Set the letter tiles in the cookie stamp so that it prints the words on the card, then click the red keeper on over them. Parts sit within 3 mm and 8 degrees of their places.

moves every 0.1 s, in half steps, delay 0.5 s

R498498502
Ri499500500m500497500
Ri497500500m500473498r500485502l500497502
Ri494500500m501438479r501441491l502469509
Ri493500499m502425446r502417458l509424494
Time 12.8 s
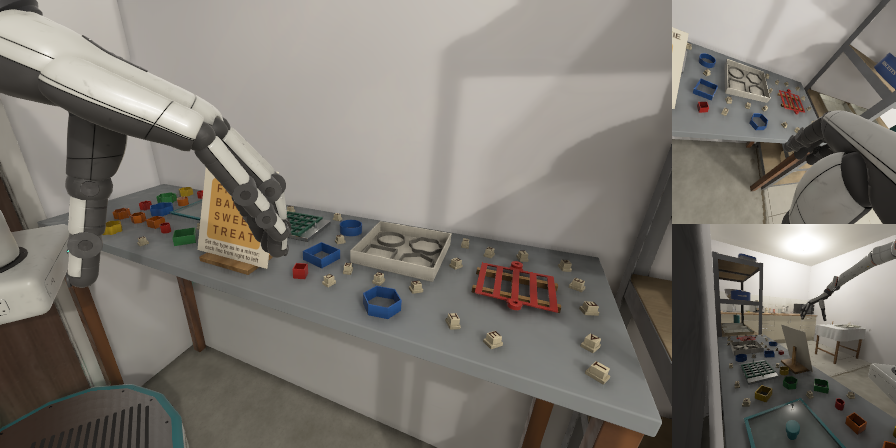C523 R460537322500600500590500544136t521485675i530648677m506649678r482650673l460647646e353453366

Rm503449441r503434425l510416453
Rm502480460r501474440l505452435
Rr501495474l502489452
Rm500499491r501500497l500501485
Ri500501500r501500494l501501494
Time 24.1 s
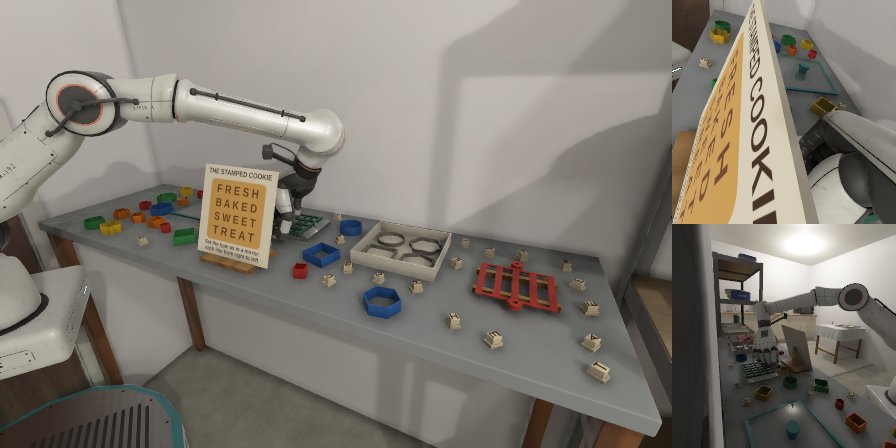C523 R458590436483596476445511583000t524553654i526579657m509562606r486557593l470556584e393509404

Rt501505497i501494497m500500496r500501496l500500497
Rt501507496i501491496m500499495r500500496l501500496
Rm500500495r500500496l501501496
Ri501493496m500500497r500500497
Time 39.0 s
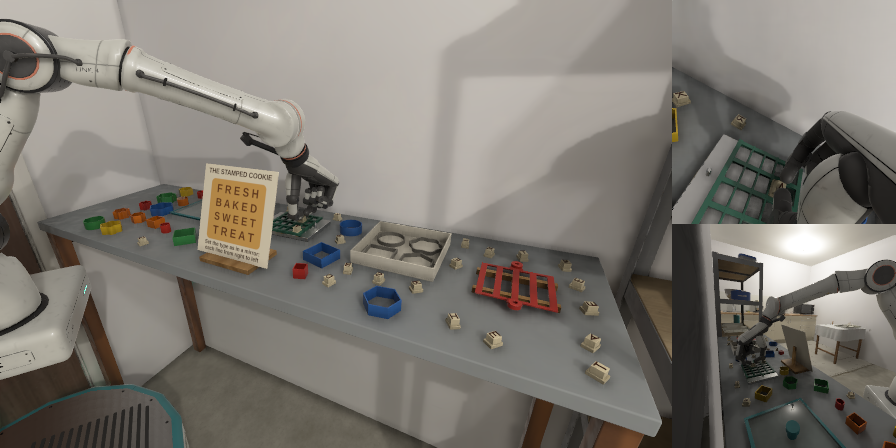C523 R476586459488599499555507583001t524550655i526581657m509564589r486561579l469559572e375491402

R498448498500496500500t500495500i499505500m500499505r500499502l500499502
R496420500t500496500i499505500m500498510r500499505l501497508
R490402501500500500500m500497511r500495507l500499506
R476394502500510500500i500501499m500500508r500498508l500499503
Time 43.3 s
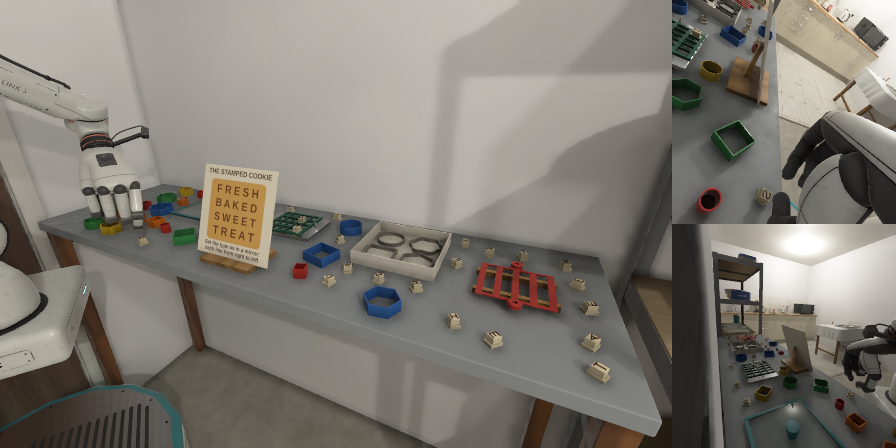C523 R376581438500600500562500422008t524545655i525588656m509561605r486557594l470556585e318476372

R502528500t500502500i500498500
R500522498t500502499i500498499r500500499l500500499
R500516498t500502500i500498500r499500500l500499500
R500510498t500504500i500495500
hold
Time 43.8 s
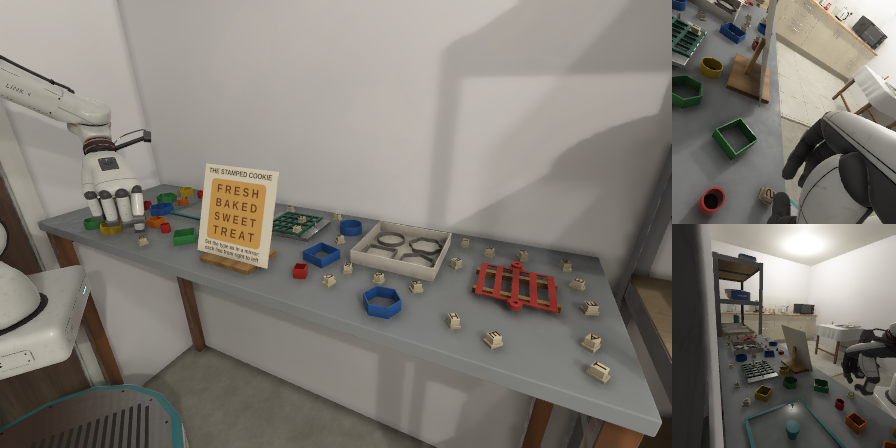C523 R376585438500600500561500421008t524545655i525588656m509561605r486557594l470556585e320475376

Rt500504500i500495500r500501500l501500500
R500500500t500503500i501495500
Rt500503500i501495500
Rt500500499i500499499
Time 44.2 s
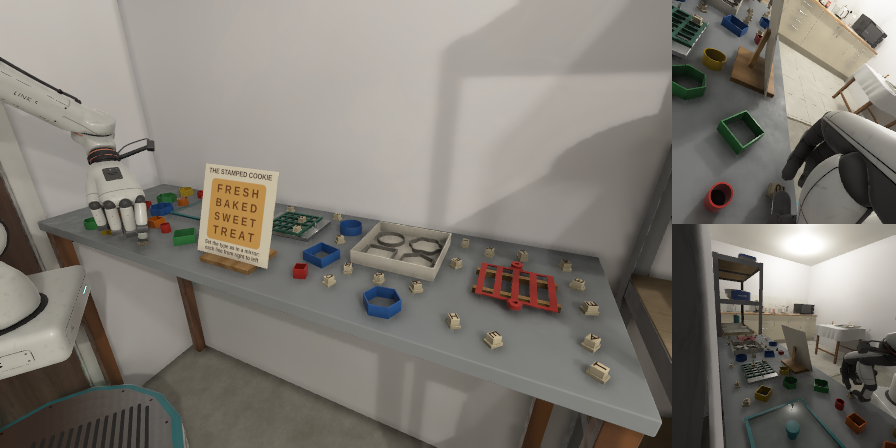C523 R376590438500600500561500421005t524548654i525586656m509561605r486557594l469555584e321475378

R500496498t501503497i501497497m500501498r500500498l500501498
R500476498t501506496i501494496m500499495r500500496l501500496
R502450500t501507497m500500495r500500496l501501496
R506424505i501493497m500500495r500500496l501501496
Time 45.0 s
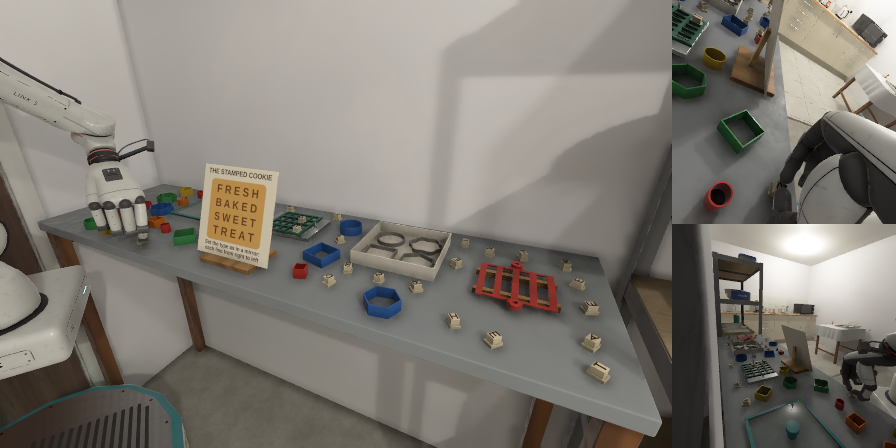C523 R376587438500600500561500421000t524551654i526580656m509561601r486557591l470556582e319475375

R565406532498488498500m500500496r500501496l500501497
R581422535496486496500
R593434536497484494500m500502498r499501497l500501498
R601448535499482494500
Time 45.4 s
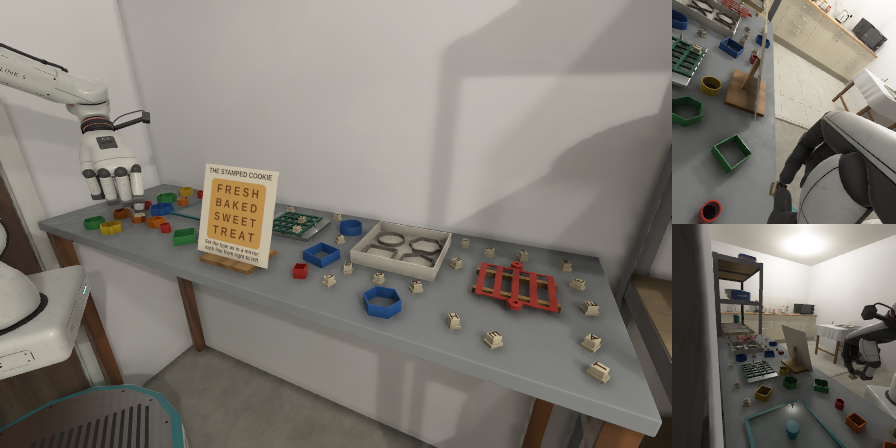C523 R379566441500600500563500422000t524551654i526580657m509562595r486557586l470557577e317476370

R610458532501482492500m500502498r499502498
R614472526501484490500
R618482524501486490500
R619494520503488490500
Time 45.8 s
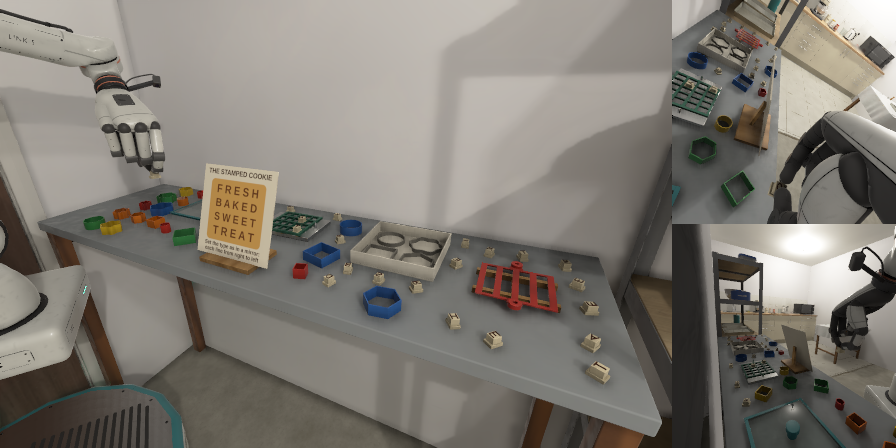C523 R394547448502600498570498429000t524551655i526580657m509562591r486558582l469558574e320475379

R619502514503488490500
R622512509503490488500
R616522504503492488500
R615534498505494488500
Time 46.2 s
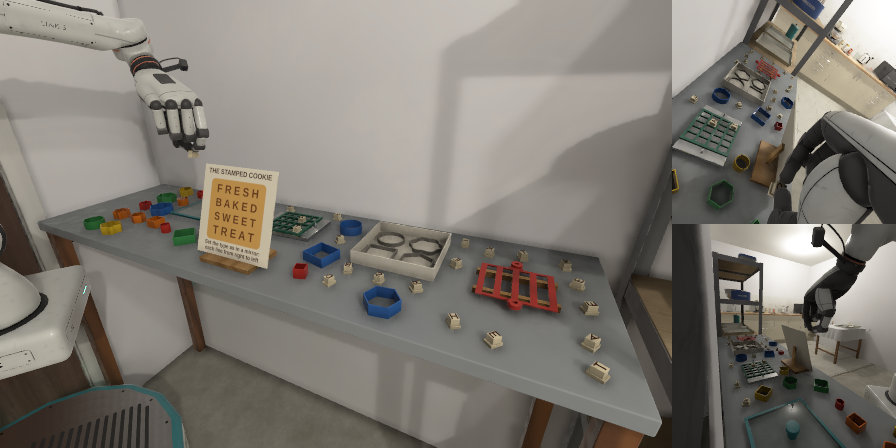C523 R418539454505600498578495438000t524551655i526580657m509564589r485560580l469559572e326474390

R609546491505496488500
R598564482505496488500
R582580477505498488500
R563596471503500488500
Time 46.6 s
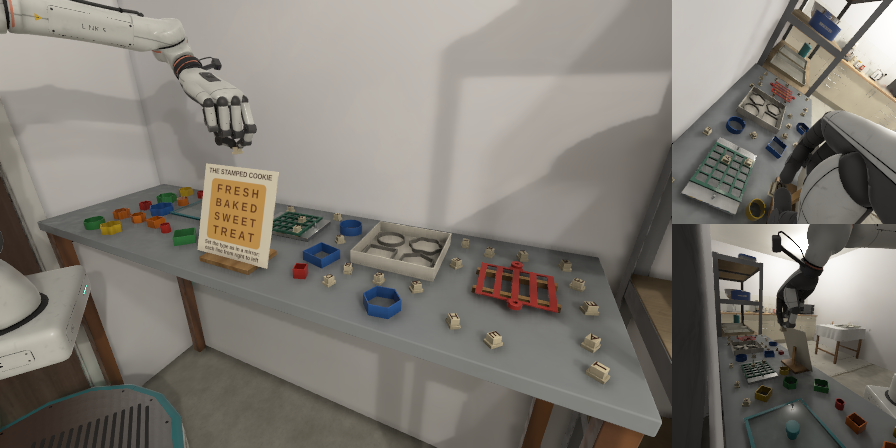C523 R444540457510599499583491444000t524551655i526580657m509564589r485560580l469559572e336476400

R541600471503502490500
R522598476503502492500
R512586483
R507566491
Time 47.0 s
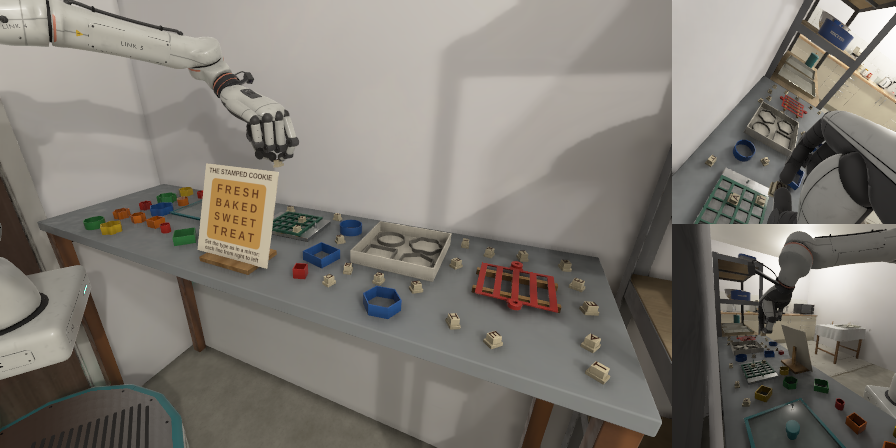C523 R467552455515599502584488447000t524551655i526580657m509564589r485560580l469559572e347479405

R505548494
R500526496
hold
hold
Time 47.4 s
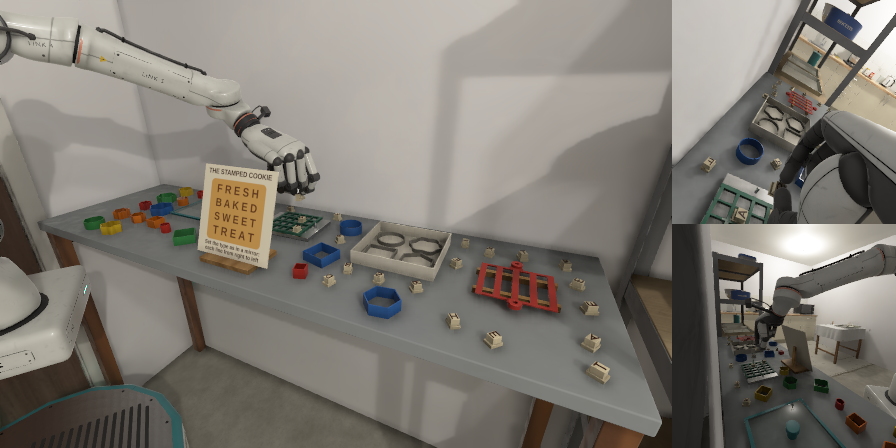C523 R475573450520598503583485446000t524551655i526580657m509564589r485560580l469559572e353481407

hold
hold
hold
hold
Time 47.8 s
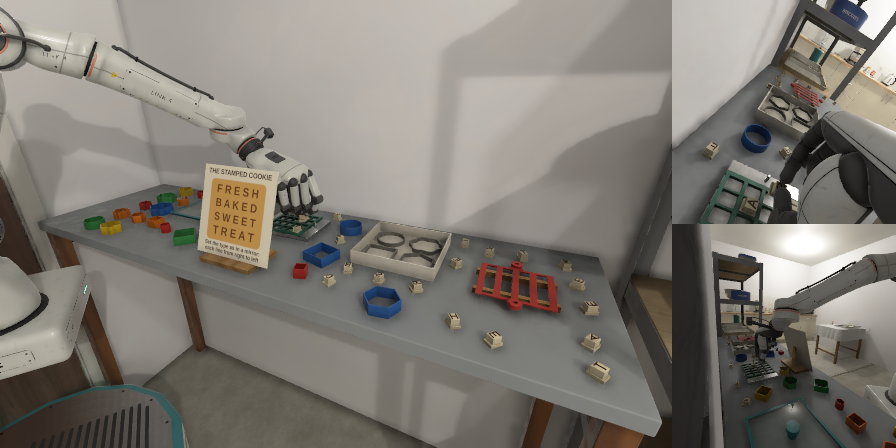C523 R476582450520598503583485446000t524551655i526580657m509564589r485560580l469559572e355482409

hold
R496504498502500498500
R496510498502500496500
R496514498
R498512498
R498508498
R498504498
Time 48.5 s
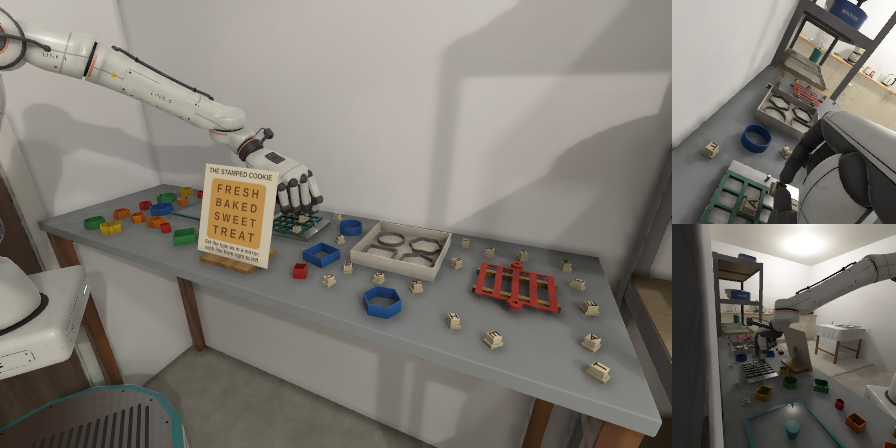C523 R476582450521598503582484446000t524551655i526580657m509564589r485560580l469559572e355482409

R494502497
R492502497
hold
R498500498500500504500
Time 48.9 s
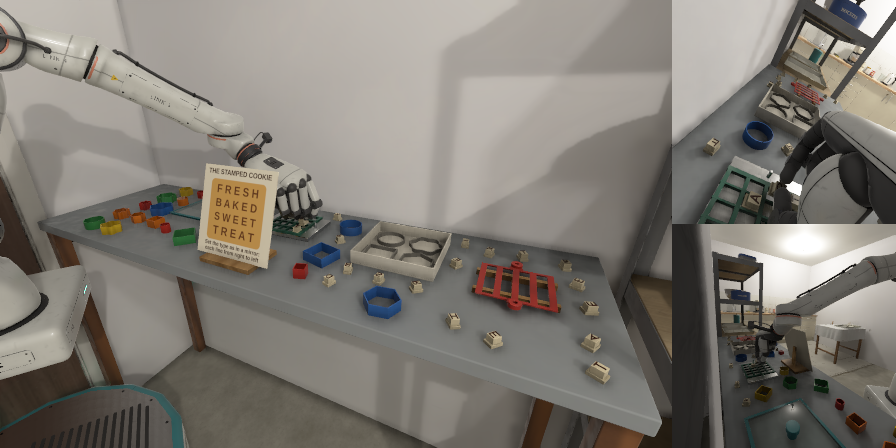C523 R476585450522597504582484446000t524551655i526580657m509564589r485560580l469559572e355482409

R502502498497500512500
R504502498496500518500
hold
R500498498500500504500
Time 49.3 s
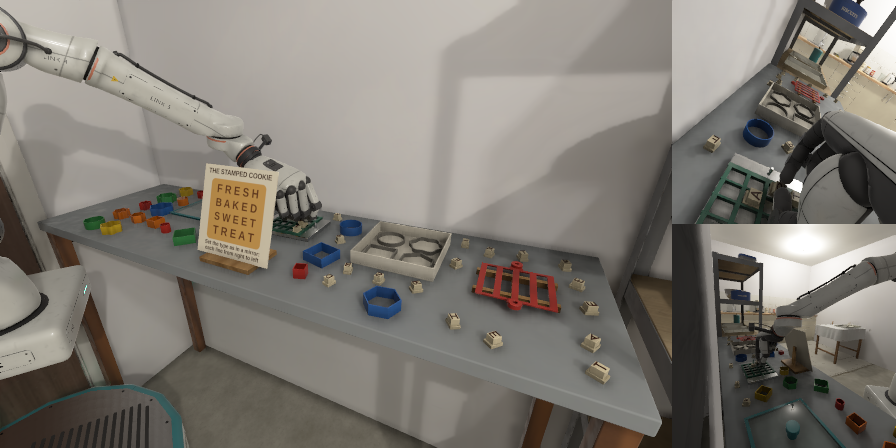C523 R475586449522597504582484445000t524551655i526580657m509564589r485560580l469559572e355482409

hold
hold
R498498498500498500500t502506497i501495497r500501500
Rt500502499i500498499
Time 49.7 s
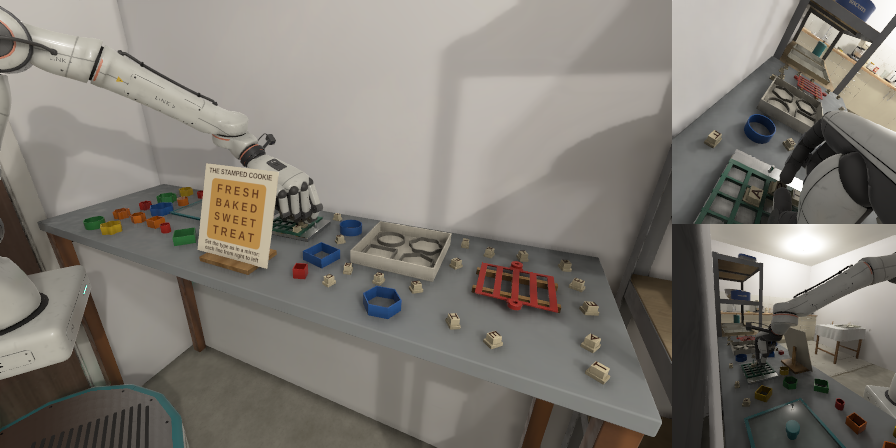C523 R476586449513599502583490446000t524551655i526580657m509564589r485560580l469559572e358484410

R500498500500498500500t500499500i500501500r500500499
R500494500r500499500
R498474502502500500500t500498500i500502500
R495454510504502500500t500495500i499506500m500499505r500498503l500499502
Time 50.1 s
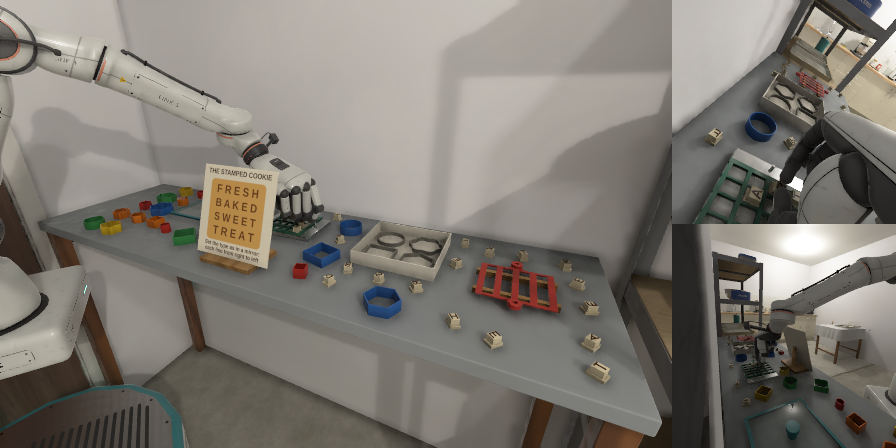C523 R476586449513599502584490446000t524551655i526580657m509564589r485560580l469559572e358484410

R484454541514496503500i499506500m500499508r500498509l501497507
R471472576525490508500m499499508l500499506
R464486595529488511500m499500509r500499504l500499503
R463496601531488511500m500500503r500500503l500500502
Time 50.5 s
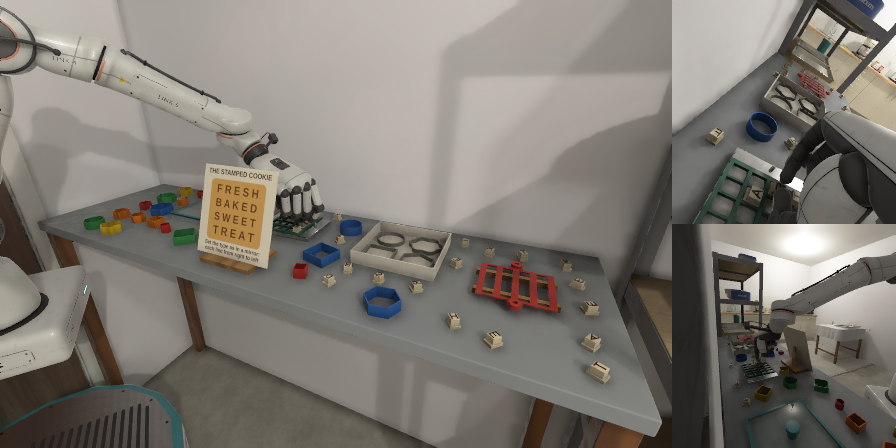C523 R476586449512599502584491447001t524550655i526581657m509564589r486559580l469559572e357483410

R466506589529488511500m500500503r500500503l501500502
R474512570527488508500m500500503r500501504l501500502
R482516549521490508500r500500503l501500502
R490518525516494505500m500500503r500500503l500500502
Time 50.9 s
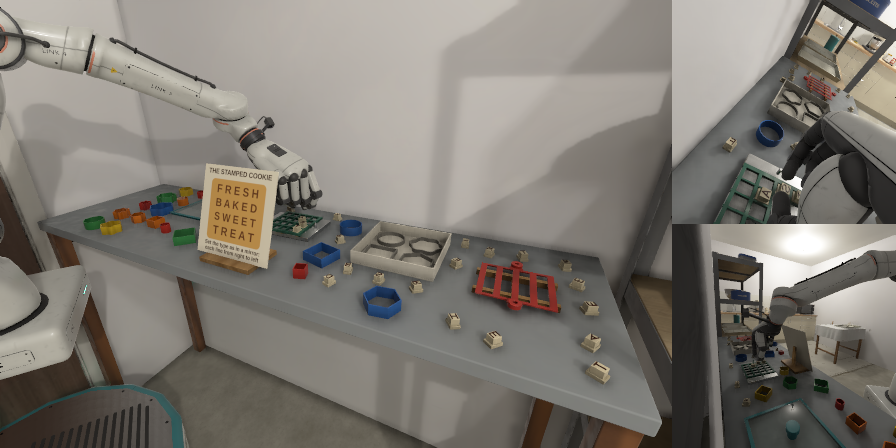C523 R471578462509598515586500450008t524546655i525587657m509563597r486557588l469557579e354482409

R495512510l500500502
Rm500500502l500499502
Rl501499501
R500498498m500500501l501499501
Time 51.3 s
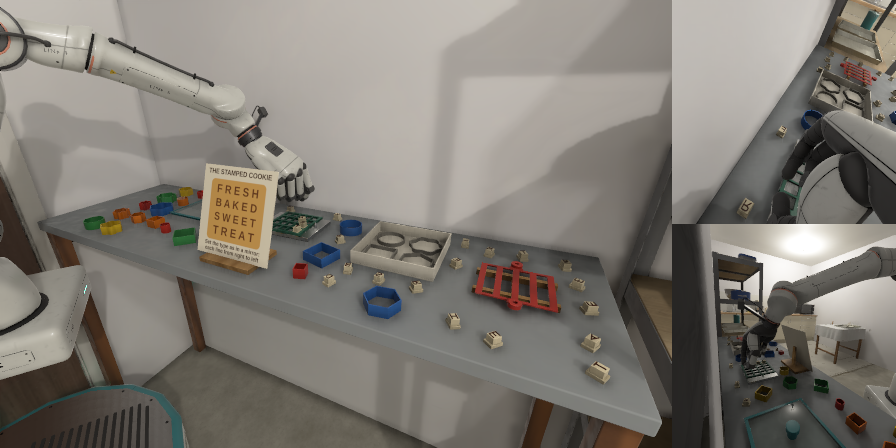C523 R464580481500594534590515459008t524545655i525588657m509562602r486557592l469557581e354482410

R500500500
R499510512
R498520522500498500500
R498526520
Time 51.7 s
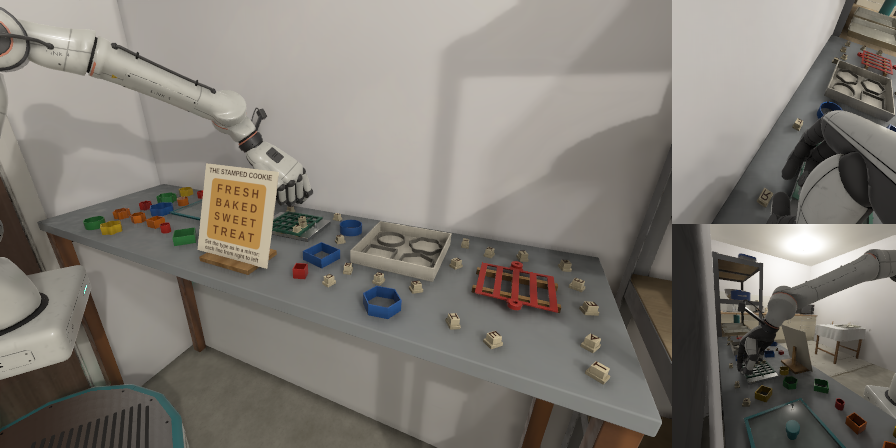C523 R464582484498592539590519461008t524545655i525588657m509562605r486557594l469556584e355482410

R499526510
R498524502
R498518498t500503500i500497500
R500508496t500505500i500495500
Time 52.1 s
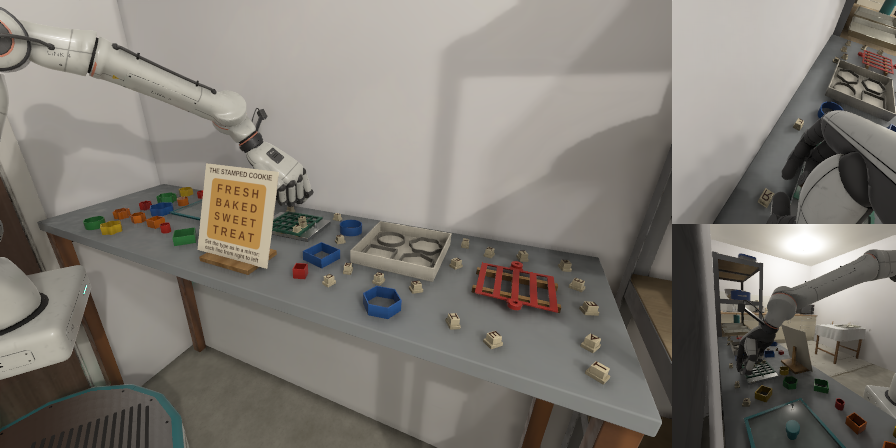C523 R464583486497592539590519461008t524545655i525588657m509562605r486557594l470555584e356483412

Ri501494500
R500500498t500504500i501494500
Ri501494500
Rt500499499i500498499
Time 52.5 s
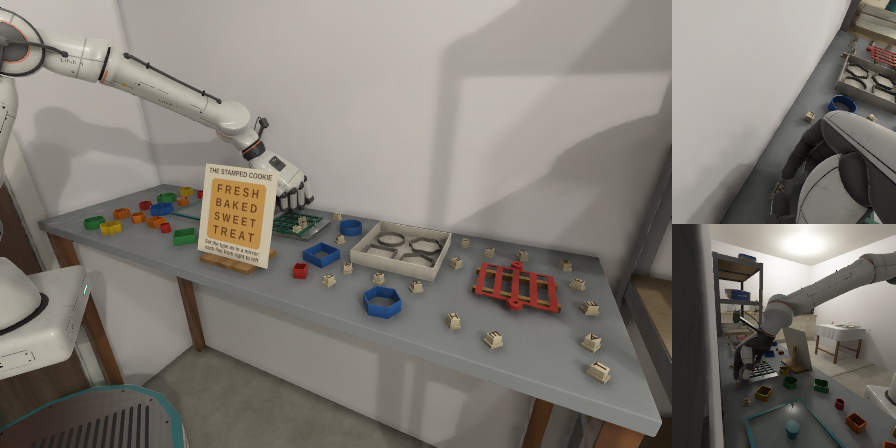C523 R464589488497592539591519462008t524546655i525588657m509562605r486557594l470555584e358485414

Rt500503497i500496497m500500498r500500497l500500498
R498496498t501506496i501494496m500499495r500500496l501500496
R498474498t501508496r500500496l501501496
R499450492t501509497i501493497m500500495r500500496l501501496
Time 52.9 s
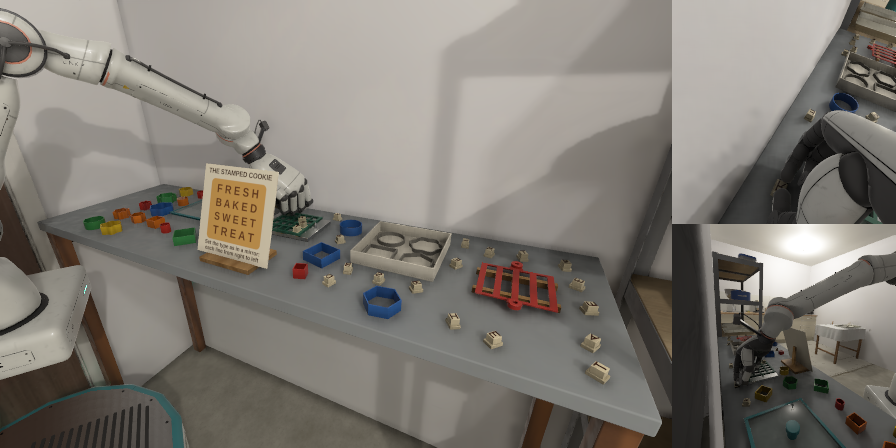C523 R464590488497592539591519462001t524550655i526582658m509562605r486557594l470555584e358485414

R503438464m500500495r500500496l501501496
R506440432500504500500i501492496m500500496r500500496
R506454410498522502500m500500496r500501496l500501497
R504472404494542501500m500500496r500501496l500501497
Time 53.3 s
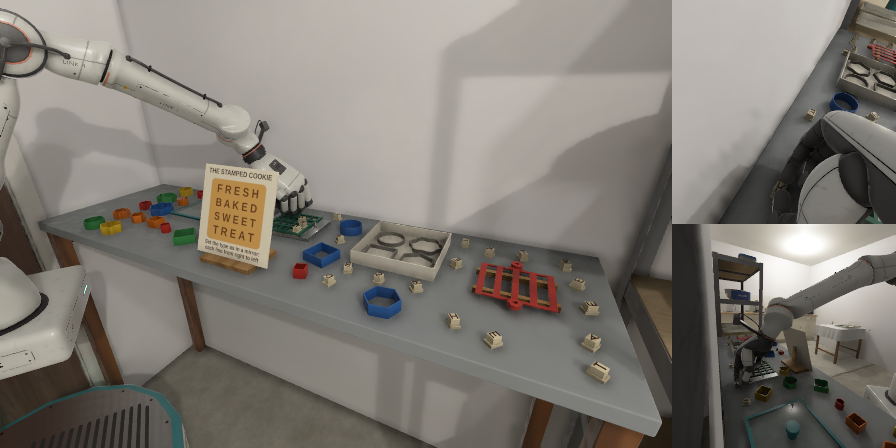C523 R464590488497592539590519462001t524549655i526581657m509562602r486557591l470556581e358484413

R503486416490558501500m500500496r499501496l500501497
R500494434486568503500m500501496r499501497l500501497
R501500448486572505500
R502504454485574507500m500502498r500502498l500501499
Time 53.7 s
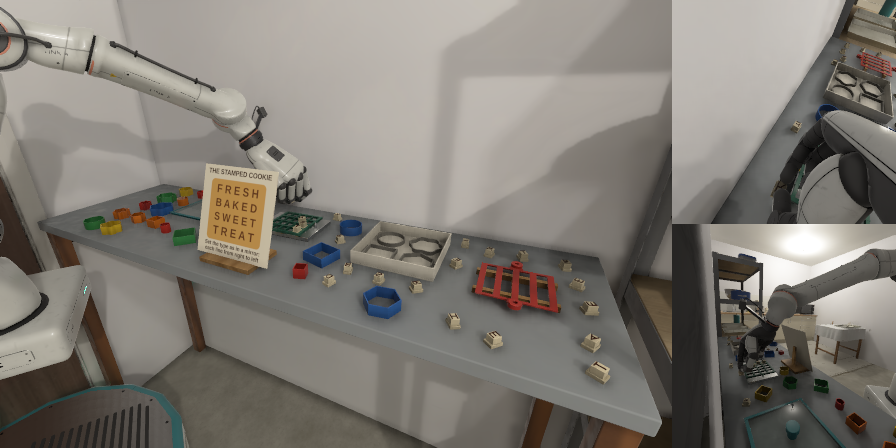C523 R465578478499592539589518459000t524549655i526581657m509561596r486557586l470557577e352480407

R502506460487576509500
R503508466489574511500
R502512472491572511500r499502499
R502514476491570511500
